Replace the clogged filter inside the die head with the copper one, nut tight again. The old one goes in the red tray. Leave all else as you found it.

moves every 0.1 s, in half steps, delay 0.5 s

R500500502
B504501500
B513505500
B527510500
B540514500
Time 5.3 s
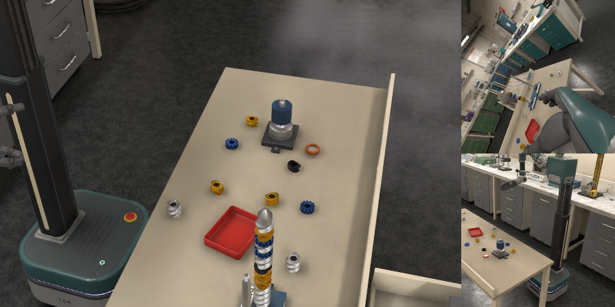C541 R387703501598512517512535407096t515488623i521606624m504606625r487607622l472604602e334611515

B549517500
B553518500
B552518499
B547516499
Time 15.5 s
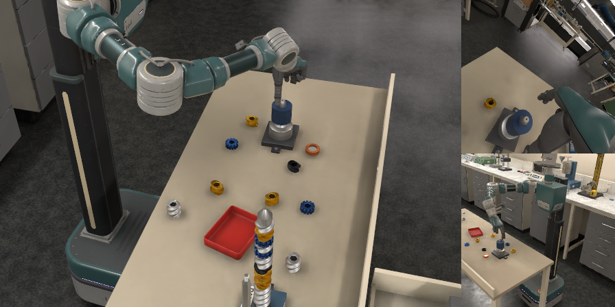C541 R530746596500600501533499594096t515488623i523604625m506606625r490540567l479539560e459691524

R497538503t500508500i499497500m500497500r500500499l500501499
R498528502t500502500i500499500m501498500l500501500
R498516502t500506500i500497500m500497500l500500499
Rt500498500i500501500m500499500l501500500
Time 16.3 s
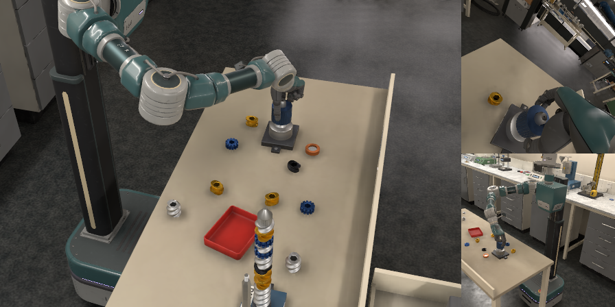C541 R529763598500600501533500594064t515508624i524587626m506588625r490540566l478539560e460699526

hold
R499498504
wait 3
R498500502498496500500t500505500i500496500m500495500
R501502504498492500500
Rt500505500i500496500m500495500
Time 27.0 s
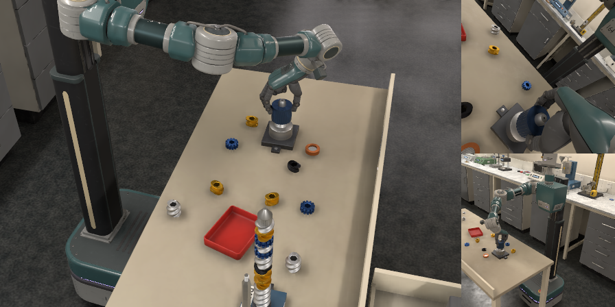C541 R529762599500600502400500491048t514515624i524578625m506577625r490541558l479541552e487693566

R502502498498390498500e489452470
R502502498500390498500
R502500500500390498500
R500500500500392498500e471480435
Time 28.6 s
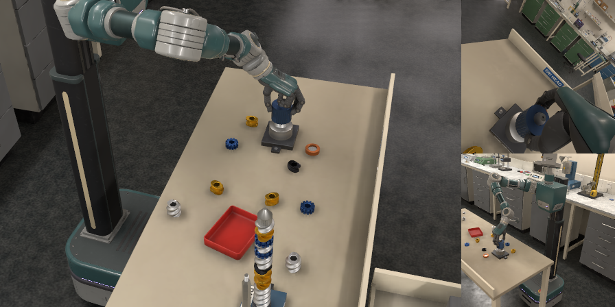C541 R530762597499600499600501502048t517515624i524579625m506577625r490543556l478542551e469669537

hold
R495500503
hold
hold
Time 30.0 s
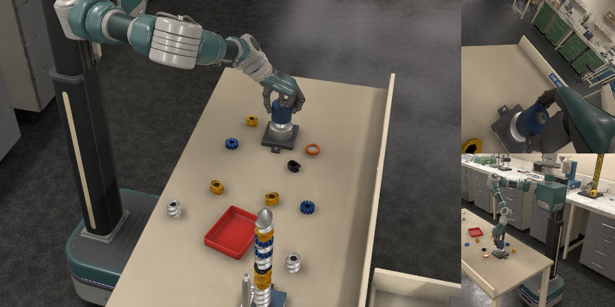C541 R529762597500600500600500504051t514515624i524581626m506580626r490543556l478542551e468671534

R498500502500608500500m500500499r500500503l500499503
R498500502500608502500r500500502l501498503e534528568
R498500502500608502500r500500502
R500498502500608500500r500500502l501499502
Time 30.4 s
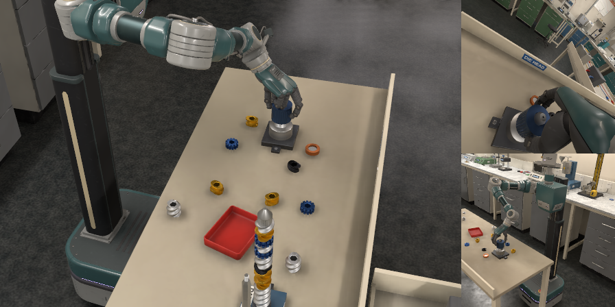C541 R529762597500600501582501442061t515510624i524587626m506585626r490541557l478541551e475677542

R498502502500608502500r500500502l500500502e518526551
R498500500502608502500r500500502e517508548
R498498502500608500500r500500502l500501501e511504539
R498498502500606500500l500501501e506506527
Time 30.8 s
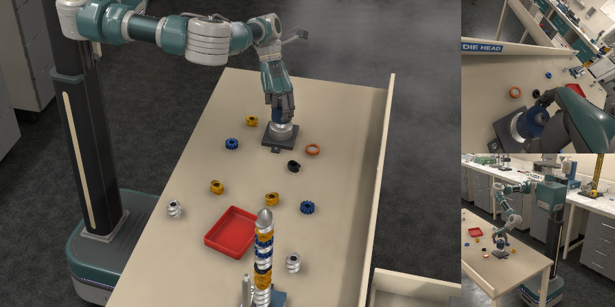C541 R529762598500600500518500402063t515507624i523586626m506586625r490541562l479539557e483683556

R498500500502606500500r500499501
R498500500502608500500
R498500498502608500500
R498500500502608500500
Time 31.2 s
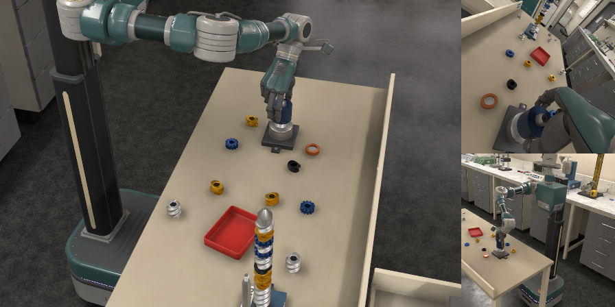C541 R529762598500600500444500417063t515507624i523586626m506586625r490541565l479538559e487688566

R498500500502608500500
R498498500502608500500
R496498501502606500500
R496498501502606500500
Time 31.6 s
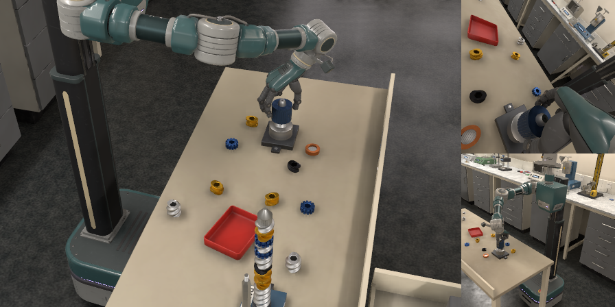C541 R529762598500600500402500479063t515507624i523586626m506586625r490540566l478539560e487691568

R498498502502608500500
R498498502504608499500
R498496502503606497500
R497496503502604498500
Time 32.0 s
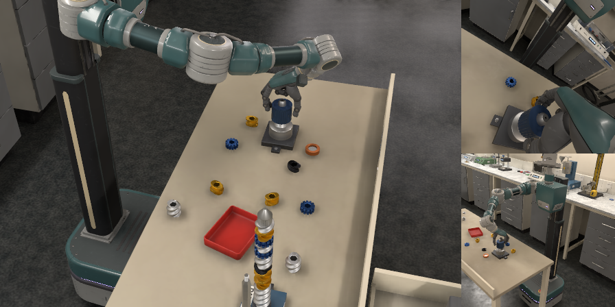C541 R529762598500600500415500553063t515507624i523586626m506586625r490540566l478539560e483694557

R497496505502598498500
R497496507503566497500
hold
hold
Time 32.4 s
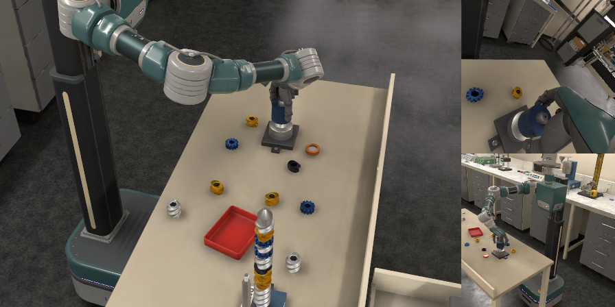C541 R529762598499600500476500597063t515507624i523586626m506586625r490540566l478539560e472695539

R498500502
R498500502500500500500
hold
R498500502500498500500t500505500i500496500m500495500
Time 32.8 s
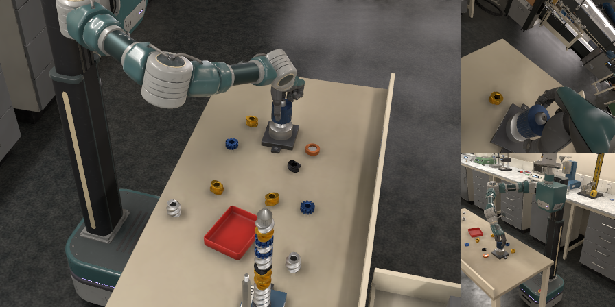C541 R529762598500600500533500594063t515507624i523586626m506586625r490540566l478539560e463689527

R498500502498494500500
R498500502498492500500t500505500i500496500m500495500
R498500502t500505500i500496500m500495500
R498500500500494500500i500496500m500501500
R498500500500494500500t500504500i501500500m500501500
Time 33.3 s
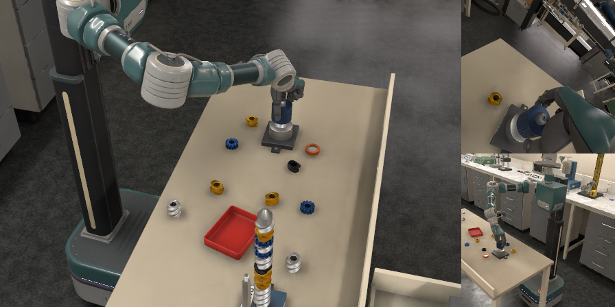C541 R529762598500600501533499594063t515507624i523586626m506586625r490540566l478539560e462689527

R498500500500490500500t500502500i500499500m500498500
R498500502500480500500t500509499i500494499m500492499r500501498l501500498
R498500502498456500500t500516498i499489499m500489498r500500497
R498502502496426499500t501518497i499488499m500489498r500500497l501500497
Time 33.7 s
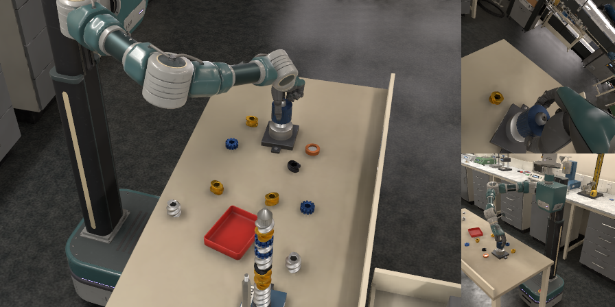C541 R529762598500600500529500596053t515513624i523581626m506581625r490540566l478539560e463690528

R498502500496402499500t501519496i499487498m500488497r500500497
R498502500498394500500r500500497l501500497
R498502500496392501500r500500497
R496502501496392501500i499489499r500500497l500500498
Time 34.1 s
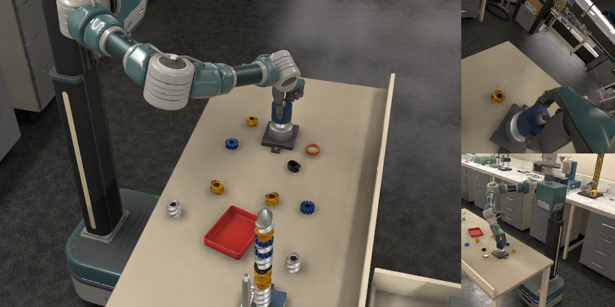C541 R529762598500600501521499598051t516516624i524582626m506581625r490540566l479539559e463691529

R496502499496390499500r500500497l500500498
R498502498496390499500
R498502498496392499500t502520497r500501498l500501498
R498502498496392499500
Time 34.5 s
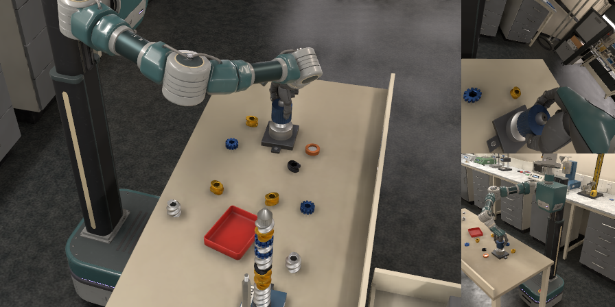C541 R529762598500600501460500592048t515516624i524580625m506580625r490540562l479539556e473696540

R498502498496390499500
R498502498496390499500t502521496i498491499m501491499r499501499l500501499
R500502498495392497500
R500502498495392497500
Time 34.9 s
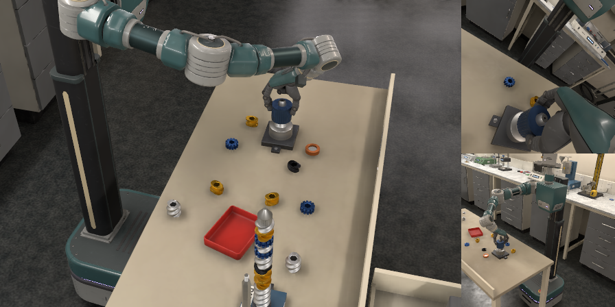C541 R529762598500600501407500538048t515515624i524579625m505579624r491540558l479539553e483695558

R498502500498390498500i499492499r500502499l500501500
R498502500498390498500
R500502498498390498500e493452477
R500500498498390498500
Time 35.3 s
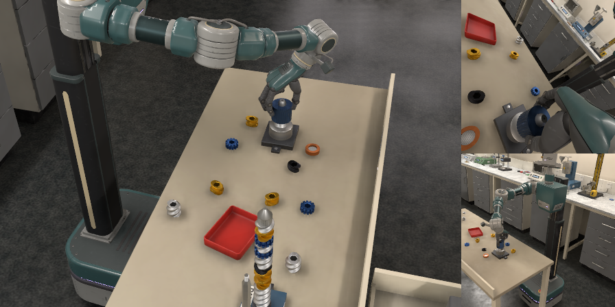C541 R529762598499600501407500463048t515515624i524578625m506578624r490541557l479540552e487691568

R498500500500392498500
R498500498500392498500e474478438
R498500498500392498500e468488429
R498500500498392498500
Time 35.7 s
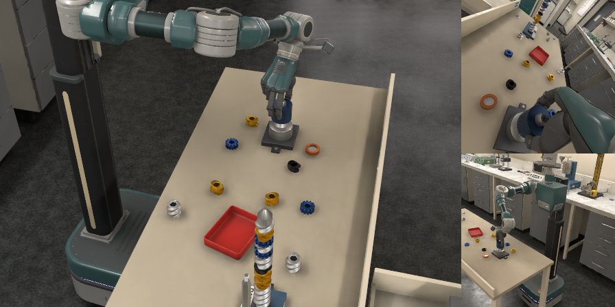C541 R529762598500600500459500409048t516515624i523578625m506578625r490543556l478542551e487684567

R498500500498390498500
R498500500500390498500
R498498498500392498500t499521496
R498498498500394498500
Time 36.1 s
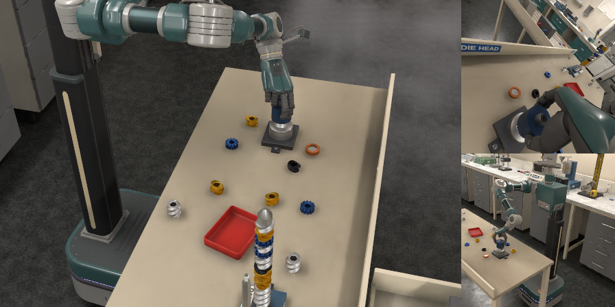C541 R529762598500600500534500406048t516515624i523578625m506578625r490543556l478542551e484676558

R498498498500412498500e455502446
R498498498500450498500
Rt497520497i499490499m500490498
hold
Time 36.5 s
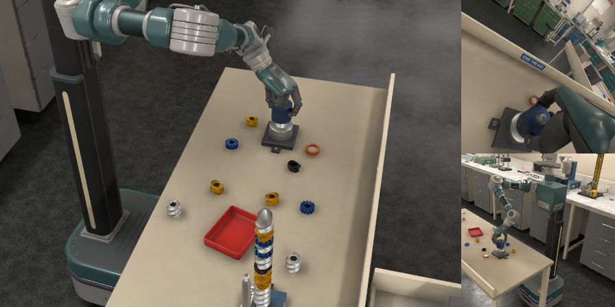C541 R530762598500600500590500457048t517515624i523579625m506578625r490543556l478542551e475671544

hold
R498498500502504500500t498512498i499493499m500493498
R498498500502510500500t500502500i500499500m500499500
R498500500502524500500t500499500i500501500m500501500
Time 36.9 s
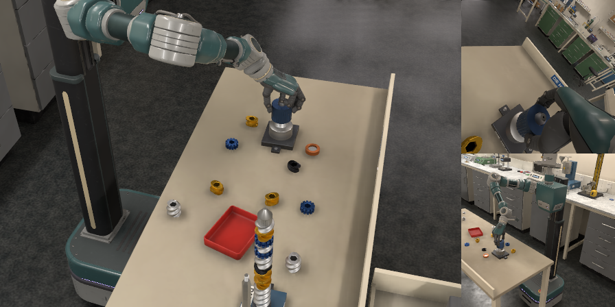C541 R529762598500600499599500514048t518516624i524580625m507579626r490543556l478542551e467670534

R500500500502542500500t501498500i500501500m500501500
R500500502502570500500t500498500i499501500m500501500
R499500504502594502500t500498500i499502500m500502500
R500500508502606502500t499493500i500505500m500505500r500498502l500499502
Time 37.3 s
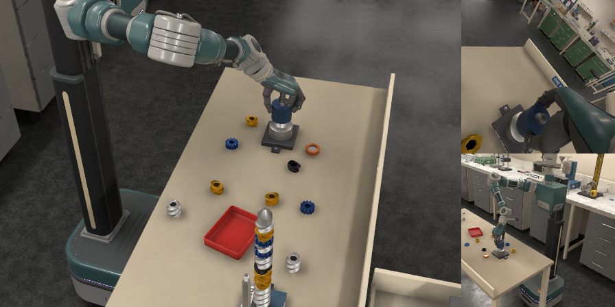C541 R529762598500600499599500515048t517516624i524580626m507580626r490543556l478542551e467670534

R501500506500608500500t499493500i500503500r500499504l501498503
R499500504500610500500t498496500r500497504l501498506e547526574
R498500502500610502500r500499505l500500504
R499500504500610502500t499501500r500500504l500500503
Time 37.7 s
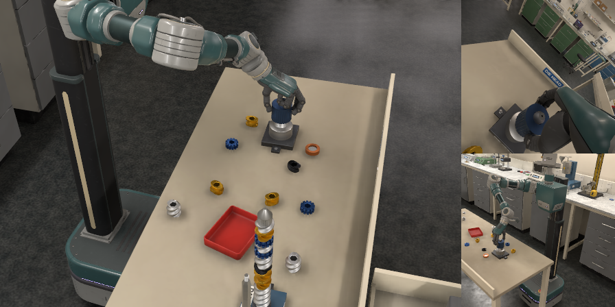C541 R529762597500600500599500486053t517513624i524582626m507581626r490543556l478542551e470673536

R499500504500610500500r500500504l500500502
R497500503500608500500r500500502e520530553
R496500501502606502500r500500502e520514553
R498500502502608502500r500500502l501500501e515500548
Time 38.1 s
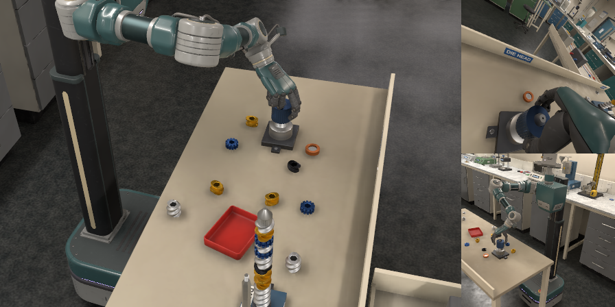C541 R529762597500600500562500422064t516507624i523586626m507586626r490541560l479540555e480679549

R500500502502608500500
R500498502500608500500l500499501e506514525
R498500500500606500500
R498498500502606500500
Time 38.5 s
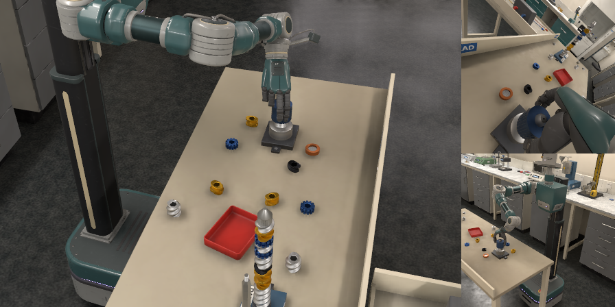C541 R529762598500600500489500401063t515508624i523586626m507586626r490540564l478540558e486686562

R496500501502608500500
R498500500502608500500e485518460
R498500500502608500500
R498498500502608500500
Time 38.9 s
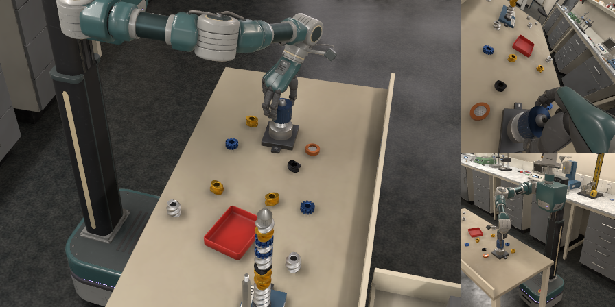C541 R529762598500600500423500436063t515508624i523586626m507586626r490540566l479540559e488688569

R498498500502608500500
R498498500502608500500
R498498500504606499500
R498498502503606497500
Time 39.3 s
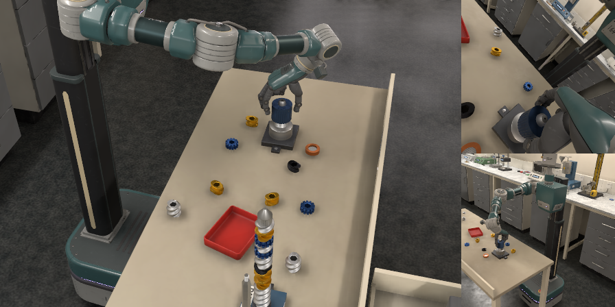C541 R529762598500600500400500508063t515508624i523586626m507586626r490540566l478539560e486693564

R497498503502606498500
R497496503502606498500
R497496505503598497500
R497496505503564497500
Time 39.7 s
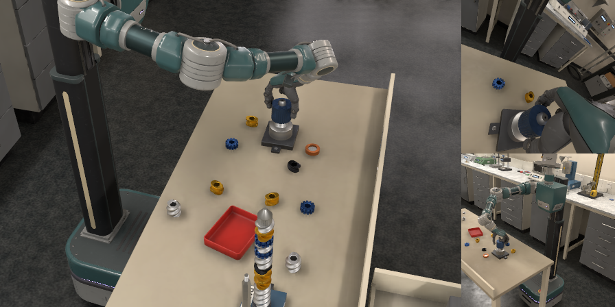C541 R529762598499600499434500575063t515508624i523586626m507586626r490540566l478539560e479694548

R497498505502526500500
R499500504
R499500504
Rt500502500i500499500m500497500
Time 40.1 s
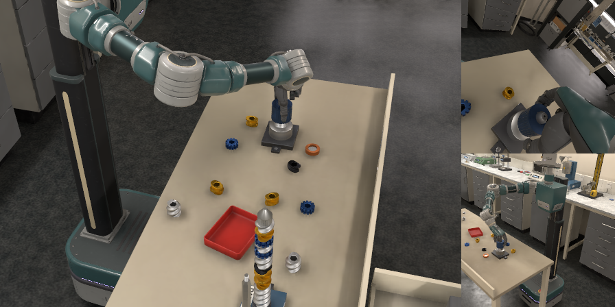C541 R529762598499600499504501600063t515508624i523586626m507586626r490540566l478539560e466691531

R497498503500496498500t500505500i500496500m500495500
R498500502500494498500m500495500
R501500504500492500500t500504500i500496500m500494500
R501500504500494500500t500504500i500495500m500494500
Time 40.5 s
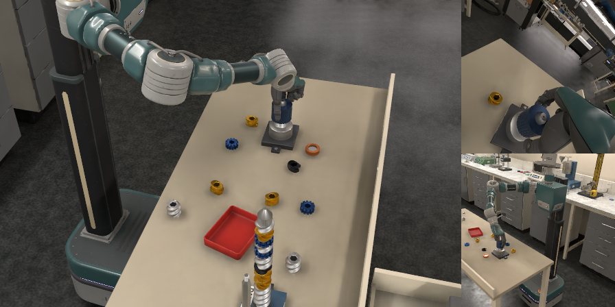C541 R529762598499600500533500594063t515508624i523586626m507586626r490540566l478539560e463687528

R498500502498494500500t500504500i500495500m500494500
R496500501498494500500t500499500i500495500m500500499
R498500500500484500500t500506499i500497499m499495498r500500499
R498500500500472500500t500514498i500494499m499492498r500500497l501501497
